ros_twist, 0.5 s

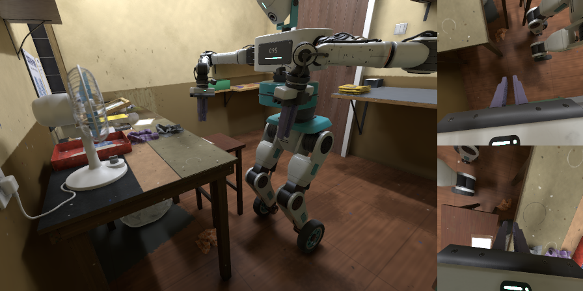R 411 -253 842, 13 6 -99, 99 7 14, 16. L 371 277 883, 1 -20 -98, -100 2 -2, 16. Base. Camera 917 740 1134, -48 -79 -38, -84 54 -6

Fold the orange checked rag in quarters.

right_twist: {linear: {x: -0.059, y: 0.070, z: -0.036}, angular: {x: -0.05, y: 0.05, z: 0.22}}
right_gripper: {position: 0.016}
left_twist: {linear: {x: 0.000, y: 0.000, z: 0.000}, angular: {x: 0.00, y: 0.00, z: 0.00}}
left_gripper: {position: 0.016}
cmd_vel: {linear: {x: -0.001, y: 0.000}, angular: {z: 0.000}}
